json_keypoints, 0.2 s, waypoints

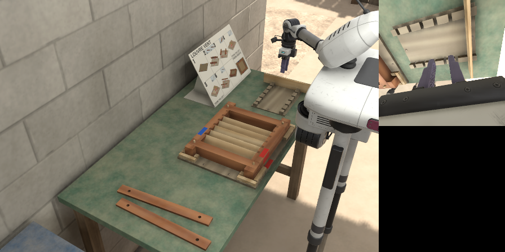R 550 -518 152, 0 13 -99, 0 -99 -13, 27. Base. Camera -38 1237 1171, 45 -66 -60, -84 -53 -4
{"arm": {"points": [550.4, -533.8, 271.0, 550.5, -494.4, 155.2, 550.3, -541.2, 148.9]}, "base": [0.0, 0.0, 0.000]}

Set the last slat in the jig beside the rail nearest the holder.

{"arm": {"points": [550.9, -572.1, 272.9, 551.0, -543.8, 153.8, 550.8, -592.1, 152.1]}}
